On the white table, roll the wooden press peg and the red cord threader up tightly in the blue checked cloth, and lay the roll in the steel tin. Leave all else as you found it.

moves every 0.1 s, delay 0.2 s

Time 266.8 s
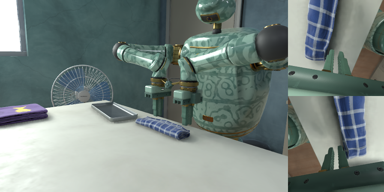C510 R516561485499600500421500439012e472492541 L540560454499600500579501562012e581489396

hold
hold
R501495498500500500540 L503496499
R501491495500500500540 L506492496500500500540
R502490487500500500540 L512490488500500500540
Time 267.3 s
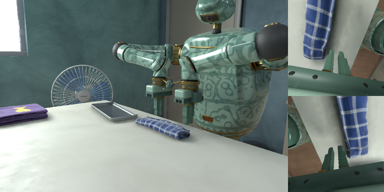C510 R517560486500600500421500439012e472492541 L541560454500600500579500562012e582488396

R502491478500500500533 L520489480501500500540
R502493469 L527490473501500500525
R502495464 L531492469
R502497464 L531494469
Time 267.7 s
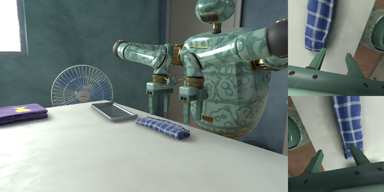C510 R517556479500600500421500439080e474490534 L547556448499600501579500562067e594486390

R502498467 L528494472
R501499476 L522496479
R501499484 L514497486
R500499492 L507498493
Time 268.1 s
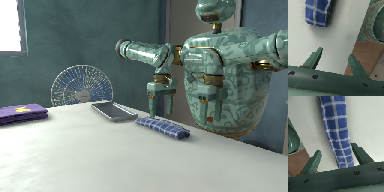C510 R518555466500600501421501439080e478489525 L558553436499600501579500561070e611486386

R500499498499500500500
hold
hold
R501504501
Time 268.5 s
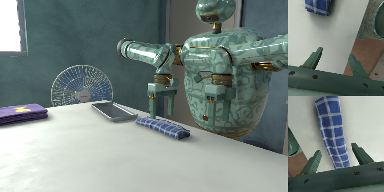C510 R518555461500600500421500439080e479489522 L562553432499600501579500561070e617487386

R501510501
R501516501
R501519501
R501519501
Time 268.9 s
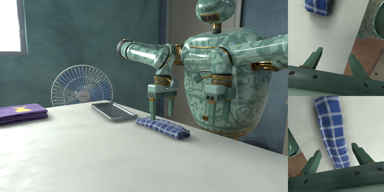C510 R518557461500600500421500439080e479491522 L562553432500600500579500561070e617487386

R500517501
R500513500
R500508500
R501504501
